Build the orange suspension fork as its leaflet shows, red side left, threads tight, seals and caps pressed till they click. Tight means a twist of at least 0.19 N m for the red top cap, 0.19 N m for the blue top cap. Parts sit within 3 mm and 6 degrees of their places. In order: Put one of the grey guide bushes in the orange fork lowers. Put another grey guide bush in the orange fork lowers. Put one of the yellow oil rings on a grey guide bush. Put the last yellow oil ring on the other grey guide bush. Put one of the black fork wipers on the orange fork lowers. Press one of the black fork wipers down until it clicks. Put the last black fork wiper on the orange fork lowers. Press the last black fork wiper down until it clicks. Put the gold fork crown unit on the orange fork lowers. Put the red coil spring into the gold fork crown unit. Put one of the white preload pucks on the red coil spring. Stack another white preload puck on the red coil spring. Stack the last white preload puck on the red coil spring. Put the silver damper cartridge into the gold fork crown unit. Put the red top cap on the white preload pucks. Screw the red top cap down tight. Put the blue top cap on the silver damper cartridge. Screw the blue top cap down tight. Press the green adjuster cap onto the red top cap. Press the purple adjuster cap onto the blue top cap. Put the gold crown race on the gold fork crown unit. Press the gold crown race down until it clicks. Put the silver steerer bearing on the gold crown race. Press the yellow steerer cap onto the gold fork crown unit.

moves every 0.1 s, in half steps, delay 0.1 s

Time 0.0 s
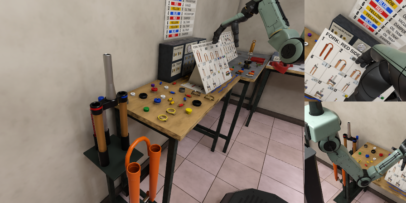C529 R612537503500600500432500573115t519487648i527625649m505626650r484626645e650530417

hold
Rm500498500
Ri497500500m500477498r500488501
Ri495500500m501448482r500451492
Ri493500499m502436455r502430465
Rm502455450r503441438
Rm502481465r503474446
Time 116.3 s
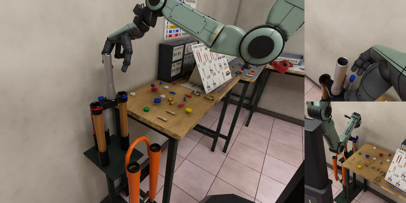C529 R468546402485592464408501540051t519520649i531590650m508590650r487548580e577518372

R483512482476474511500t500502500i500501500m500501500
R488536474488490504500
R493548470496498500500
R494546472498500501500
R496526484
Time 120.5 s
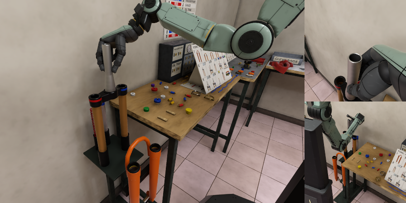C529 R465545395486587452404500528019t519535649i531574650m508573650r487552567e575516374

R501456502
R501440502
R502426499
R502416499
R502412499t507533488
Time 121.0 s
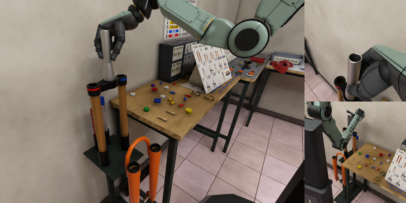C529 R465533395486587453404500529019t519535649i531574650m508573650r487552567e572515375

R505412497
R511418494
R518430488
R527442483
R537458476
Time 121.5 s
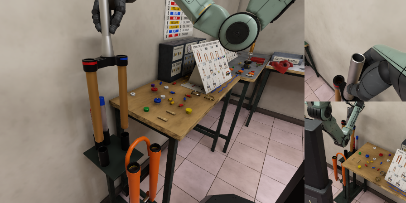C529 R468510393485587453404500529019t520535649i531574650m509573650r487552567e567512378

R546472466
R553484460
R559492457497498499500
R562496455
R563496457
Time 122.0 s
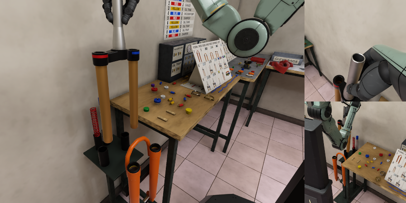C529 R481506382485587452404499529019t520535649i531574650m509573650r487552567e576517372

R561496458
R555498459
R547498465
R539498472
R528500480
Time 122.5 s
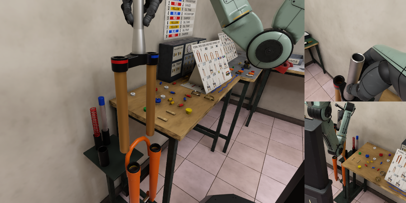C529 R495506372485587452404500528019t520535649i531574650m509573650r487552567e585521366

R520504487
R514510492
R507516496
R504524498
R502530499
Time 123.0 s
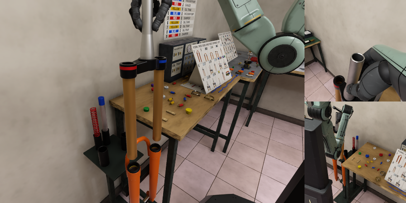C529 R500509369486587452404500528019t520535649i531574650m509573650r487552567e592523362

R501530502
R503526501
R503518501
R501512502
hold
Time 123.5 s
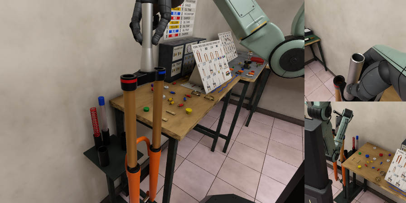C529 R500517368486587452404500528019t520535649i531574650m509573650r487552567e597524359

R502498499
hold
hold
hold
R501496502
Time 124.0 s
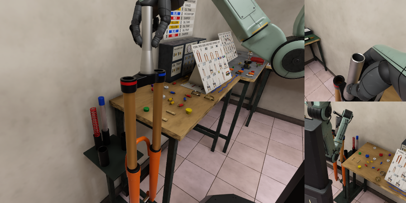C529 R500518368486587452404500528019t520535649i531574650m509573650r487552567e597524359

hold
R502496504
R501498506
R500500509500498500500
R500500509
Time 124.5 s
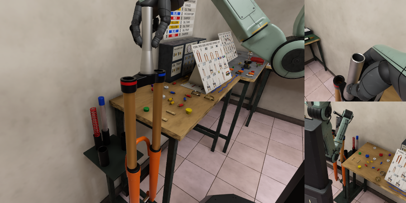C529 R500519369486587452404500528019t520535649i531574650m509573650r487552567e597524359

R501500511498498501500
R501502511498496501500
R499502512500496500500
R501502511
R502500508500498500500
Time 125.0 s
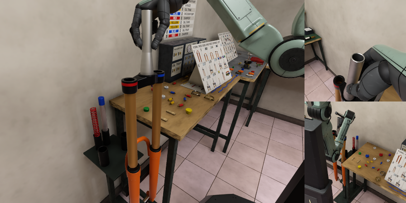C529 R500521372488587452403500525019t520535649i531574650m509573650r487552567e597524360

R501500506
hold
hold
hold
hold
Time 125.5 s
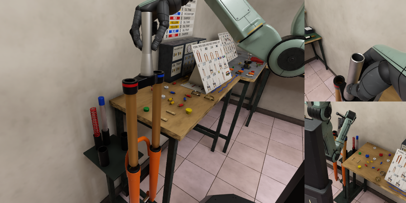C529 R500521373488587452403500524019t520535649i531574650m509573650r487552567e596524361

hold
hold
R503494501
hold
hold
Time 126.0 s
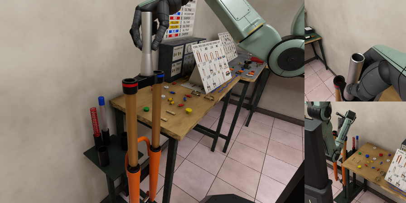C529 R500521373488587452403500524019t520535649i531574650m509573650r487552567e596524361

R502496499
hold
hold
R500498500
hold
